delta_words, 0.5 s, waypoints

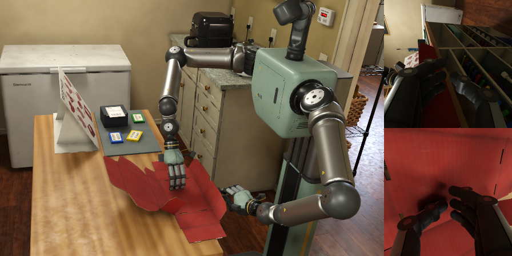R 15 939 1351, 17 88 -45, 31 -48 -82, 2, tips 0 -10 143, 23 10 147, 0 10 147, -23 10 146. L 214 940 1310, -52 31 80, 16 95 -26, 4, tips 0 11 145, 23 -10 147, 0 -10 147, -23 -10 147. Base. Camera 1821, 4 45 89, 100 -9 0

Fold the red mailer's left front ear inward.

R down 10 away 4 tipaway 1 open 26t500474507i500500500m500500499r500500500 L right 40 down 10 near 96 tipnear 21 cw 12 tipright 11 open 1t500500500i500499501m500500499r500501499 B500500500
